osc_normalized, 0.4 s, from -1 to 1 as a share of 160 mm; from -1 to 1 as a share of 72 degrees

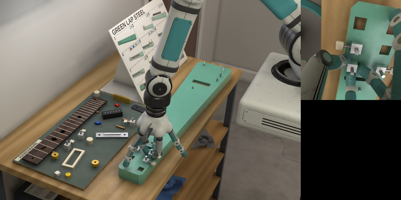R 405 199 55, 2 1 -100, 70 -71 1, 18, tips 0 -16 146, 90 -29 145, 11 14 147, -11 14 147, -94 -30 144. Base. Camera -56 1243 976, 35 -77 -54, -90 -44 4

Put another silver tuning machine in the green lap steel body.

[0.003, 0.000, 0.013, 0.000, 0.000, 0.000, 0.68, 0.000, -0.022, 0.002, 0.079, -0.025, -0.048, 0.007, 0.009, 0.000, -0.004, 0.009, 0.000, -0.056, -0.016, -0.042, 0.000, 0.000, 0.000]
